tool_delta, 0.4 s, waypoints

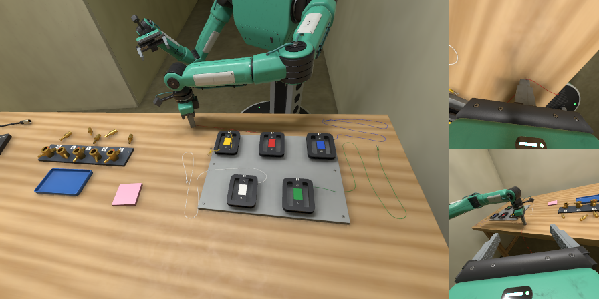R -362 401 981, 36 16 -92, -93 14 -34, 110. L -205 574 675, 0 100 0, -19 0 98, 0. Camera 586, -10 74 67, 99 13 0

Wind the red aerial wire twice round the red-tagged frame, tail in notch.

R500501500500500500500 L502500503500501500501
